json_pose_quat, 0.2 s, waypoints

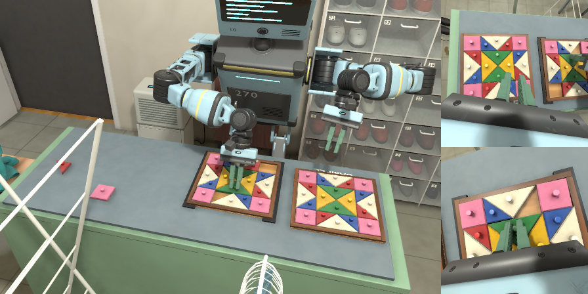R 616 7 46, 50 0 -87, 1 -100 0, 10. L 524 284 176, 54 -14 -83, -24 -97 1, 15. Base. Camera 1488 163 858, -78 -18 -60, -24 97 1
{"right": {"position": [0.616, 0.007, 0.046], "rotation": [0.001, -0.966, -0.003, -0.258], "gripper": 0.010}, "left": {"position": [0.524, 0.284, 0.176], "rotation": [0.039, 0.949, -0.114, 0.292], "gripper": 0.015}, "base": [0.000, 0.000, 0.000]}

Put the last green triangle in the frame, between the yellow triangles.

{"right": {"position": [0.616, 0.007, 0.045], "rotation": [0.001, -0.966, -0.003, -0.257], "gripper": 0.025}, "left": {"position": [0.524, 0.284, 0.175]}}
